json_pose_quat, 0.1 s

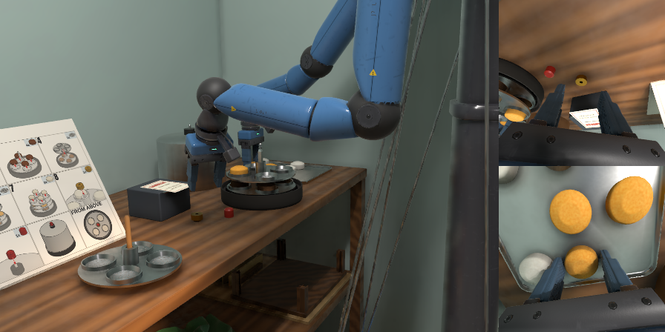R 530 -489 22, -1 0 -100, 26 97 0, 57. L 472 106 114, 27 -32 -91, 76 65 0, 52. Base. Camera 55 1144 398, 28 -94 -22, -96 -28 -4
{"right": {"position": [0.530, -0.489, 0.022], "rotation": [0.003, -0.131, -0.991, -0.001], "gripper": 0.057}, "left": {"position": [0.472, 0.106, 0.114], "rotation": [0.195, 0.408, 0.887, -0.088], "gripper": 0.052}, "base": [0.000, 0.000, 0.000]}

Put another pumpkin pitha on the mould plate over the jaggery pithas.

{"right": {"position": [0.531, -0.489, 0.022], "rotation": [0.003, -0.134, -0.991, -0.001], "gripper": 0.041}}
